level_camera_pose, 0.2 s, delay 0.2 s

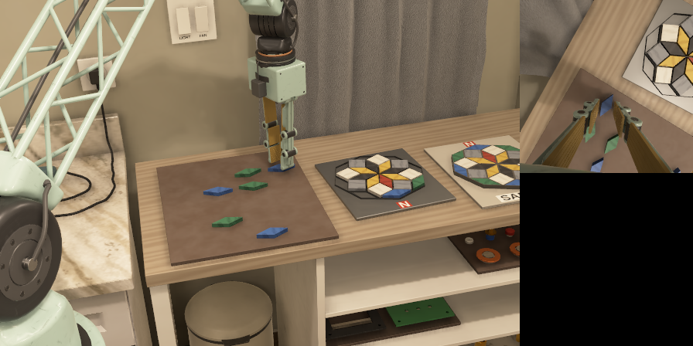R 7 744 1457, 0 100 0, 58 0 -82, 37. Camera 792, -3 48 88, 100 6 0
R502686614500600500558500418037

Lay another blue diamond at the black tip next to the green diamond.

R502688614500600500558500418037
